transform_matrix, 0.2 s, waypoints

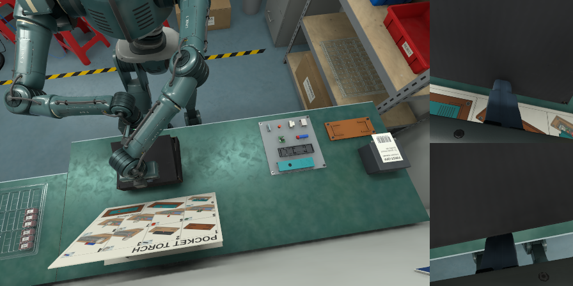R 401 -28 84, 11 0 -99, 1 -100 0, 0. L 565 -18 91, 1 -1 -100, -1 100 -1, 0. Base. Camera 738 203 819, -35 4 -94, 14 99 -1
right matrix: 0.994 0.010 0.107 0.401 0.010 -1.000 -0.001 -0.028 0.107 0.002 -0.994 0.084; gripper: 0.000
left matrix: -1.000 -0.014 0.015 0.565 -0.014 1.000 -0.007 -0.018 -0.015 -0.007 -1.000 0.091; gripper: 0.000
base: 0.000 0.000 0.000

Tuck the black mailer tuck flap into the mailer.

right matrix: 0.994 0.009 0.112 0.405 0.009 -1.000 0.001 -0.028 0.112 0.000 -0.994 0.087
left matrix: -1.000 -0.011 0.005 0.563 -0.011 1.000 -0.004 -0.018 -0.005 -0.004 -1.000 0.084
